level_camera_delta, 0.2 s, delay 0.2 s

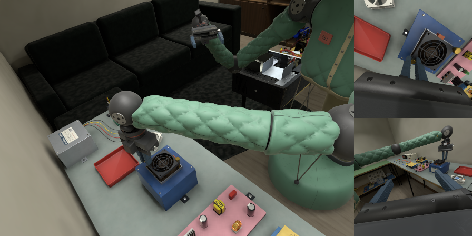R 78 398 934, 8 7 -99, -100 -2 -8, 110. L -179 536 440, 0 100 0, 82 0 -58, 12. Camera 670, -10 65 75, 99 15 0

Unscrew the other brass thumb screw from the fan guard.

R500500500500500500500 L500501500500419500488
